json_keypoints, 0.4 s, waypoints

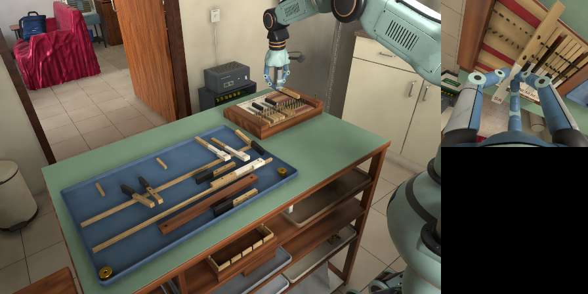R 667 -112 939, 1 -7 -100, 1 100 -7, 6, tips 0 -18 147, 4 5 146, -7 5 144. Base. Camera -158 701 1415, 70 -46 -55, -57 -82 -5
{"arm": {"points": [665.8, -104.4, 1058.8, 666.7, -125.6, 939.9, 667.0, -99.4, 938.1], "thumb": [0.0, -17.6, 146.6], "index": [4.0, 5.3, 145.6], "middle": [-7.3, 5.4, 144.2]}, "base": [0.0, 0.0, 0.000]}

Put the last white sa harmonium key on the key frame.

{"arm": {"points": [666.2, -106.6, 1058.4, 667.0, -124.3, 939.3, 667.3, -104.2, 938.0], "thumb": [0.0, -1.7, 138.6], "index": [-7.1, -7.7, 136.4], "middle": [5.2, -2.7, 135.5]}, "base": [1.8, -53.4, 0.001]}
